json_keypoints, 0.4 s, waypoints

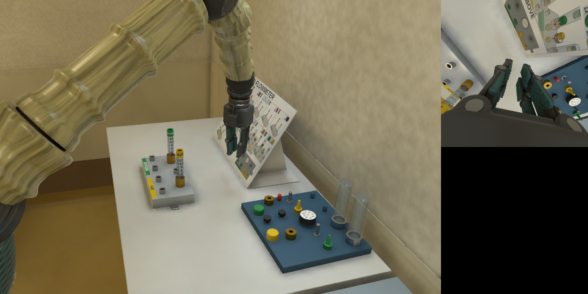R 856 -148 147, 0 0 -100, 17 -99 0, 20. Base. Camera -102 -822 743, 71 54 -45, 62 -78 3
{"arm": {"points": [855.8, -148.5, 267.4, 852.7, -128.7, 147.4, 859.6, -168.3, 147.4]}, "base": [0.0, 0.0, 0.000]}

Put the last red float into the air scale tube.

{"arm": {"points": [880.4, -304.2, 215.2, 873.0, -285.7, 95.2, 887.8, -323.1, 95.2]}}
